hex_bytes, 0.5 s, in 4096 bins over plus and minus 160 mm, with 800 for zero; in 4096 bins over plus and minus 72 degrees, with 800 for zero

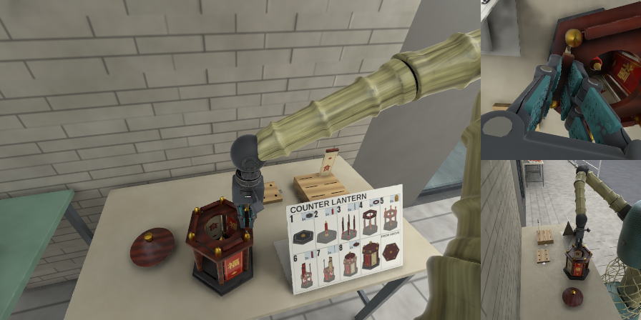R 19 512 390, 0 100 -1, -100 0 1, 11. Base. Head -15 37. Camera 764, 0 61 79, 100 0 0

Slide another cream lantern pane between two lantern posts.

7F981583E800800800FFF800800800800800
